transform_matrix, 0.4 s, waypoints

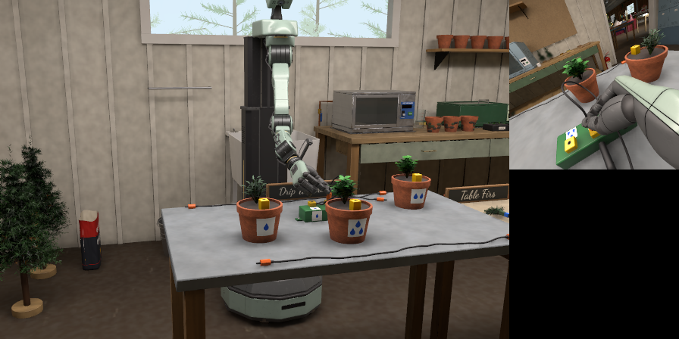R 844 -158 99, 57 59 -57, 71 -70 -1, 0, tips 28 42 150, 25 62 150, 8 54 77, -13 50 69. Base. Camera 2306 -1011 543, -91 36 -21, 36 93 0
matrix: 0.409 0.713 0.569 0.844 0.402 -0.701 0.589 -0.158 0.819 -0.012 -0.573 0.099; gripper: 0.000; thumb: 0.028 0.042 0.150; index: 0.025 0.062 0.150; middle: 0.008 0.054 0.077; ring: -0.013 0.050 0.069
base: 0.000 0.000 0.000

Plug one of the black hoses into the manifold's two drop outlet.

matrix: 0.444 0.718 0.537 0.841 0.414 -0.695 0.587 -0.152 0.795 -0.039 -0.606 0.086; thumb: 0.022 0.065 0.143; index: 0.025 0.044 0.144; middle: 0.008 0.054 0.076; ring: -0.013 0.052 0.068
